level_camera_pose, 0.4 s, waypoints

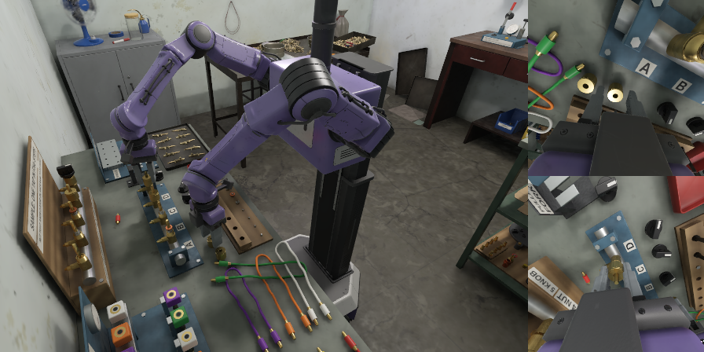R -373 606 787, 0 100 0, 98 0 21, 27. L -154 675 605, 0 100 0, -70 0 72, 42. Base. Camera 1548, -1 61 79, 100 1 0
R407651447500600500598500521027 L462669401500600500430500572042 B500500500

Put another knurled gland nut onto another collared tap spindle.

R407652447500600500598500521000 L461671401500600500430500572042
